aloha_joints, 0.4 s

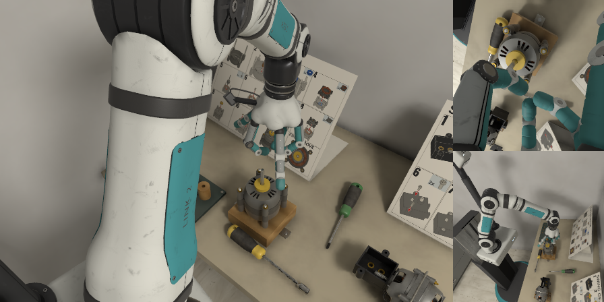R joints -29 23 107 2 59 45, 467 232 208, -15 -6 -99, 95 -30 -13, 12, tips 0 -14 133, 109 -35 132, 8 11 133, -8 12 133, -111 -36 131. Torso joints 688. Base. Camera 70 -178 817, 39 57 -73, 79 -61 -6
[-0.503, 0.394, 1.872, 0.030, 1.035, 0.784, 0.08, 0.000, -0.014, 0.133, 0.109, -0.035, 0.132, 0.008, 0.011, 0.133, -0.008, 0.012, 0.133, -0.111, -0.036, 0.131, 0.688, 0.000, 0.000, 0.000]

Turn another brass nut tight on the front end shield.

[-0.585, 0.435, 1.820, -0.052, 1.078, 0.213, 0.08, 0.000, -0.014, 0.133, 0.113, -0.037, 0.129, 0.009, 0.011, 0.132, -0.008, 0.012, 0.133, -0.113, -0.037, 0.129, 0.688, 0.000, 0.000, 0.000]
